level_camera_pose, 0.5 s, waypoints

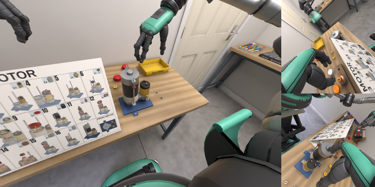R 52 166 349, 0 100 0, -83 0 -56, 95, tips 15 -8 124, 24 100 126, 7 102 125, -9 40 66, -21 39 59. L -320 95 254, -1 100 0, -92 -1 -40, 36, tips 15 -21 124, 24 -73 125, 6 -72 125, -10 -40 66, -22 -39 59. Base. Camera 421, 4 74 67, 100 -5 0
R513542337500600500417500444095t500500500i500500500m500500500r500500500l500500500 L420524314499600500408499460036t500500500i500500500m500500500r500500500l500500500 B500500500

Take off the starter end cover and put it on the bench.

R493547325499600500408499460095i500502500 L420524314499600500408500460037t500501500l500500501
